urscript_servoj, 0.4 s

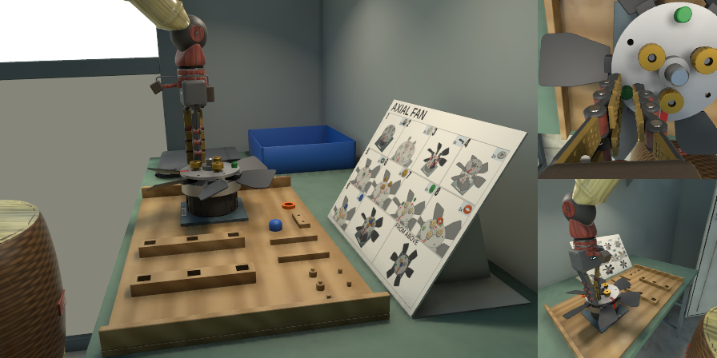R joints -20 2 32 97 0 49 18, 505 178 140, -1 0 -100, 3 -100 0, 12. Torso joints 146. Base. Camera 416 -909 387, 23 93 -28, 97 -24 -3
servoj([-0.3560, 0.0383, 0.5589, 1.6995, 0.0010, 0.8505, 0.3228])
rq_move(232)
set_torso([0.146])
set_base([0.000, 0.000, 0.0000])

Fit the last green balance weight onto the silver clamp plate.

servoj([-0.3555, 0.0381, 0.5589, 1.6993, 0.0021, 0.8493, 0.3218])
rq_move(203)
set_base([0.000, 0.000, -0.0005])
